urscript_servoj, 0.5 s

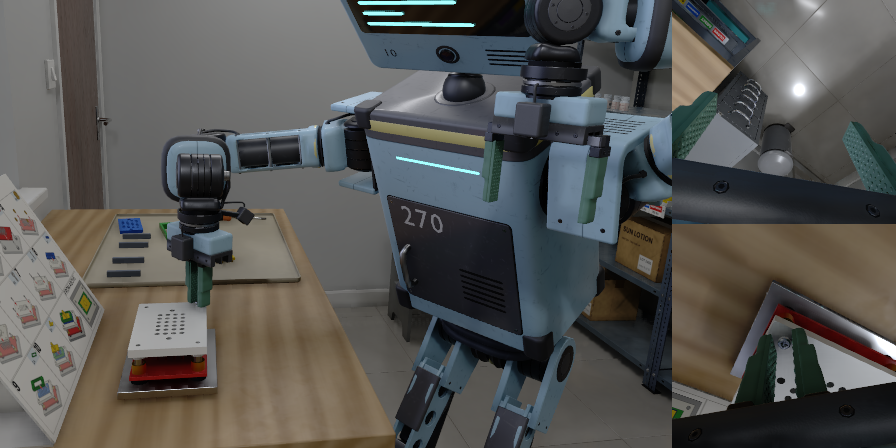R joints 101 49 -79 111 -97 96 -126, 464 -233 87, 1 -3 -100, -13 99 -3, 15. L joints 10 128 43 122 -45 89 -129, 331 277 338, 0 0 -100, 0 100 0, 110. Torso joints 442. Base. Camera 994 616 491, -68 -68 -26, -72 70 5
servoj([1.7602, 0.8497, -1.3841, 1.9397, -1.7016, 1.6722, -2.1956]) # right
rq_move(219) # right
servoj([0.1785, 2.2337, 0.7449, 2.1376, -0.7892, 1.5576, -2.2545]) # left
rq_move(0) # left
set_torso([0.442])
set_base([0.000, 0.000, 0.0000])

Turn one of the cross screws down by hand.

servoj([1.7905, 0.8507, -1.4231, 1.9381, -1.6884, 1.6535, -2.9036]) # right
set_base([0.000, 0.000, 0.0001])
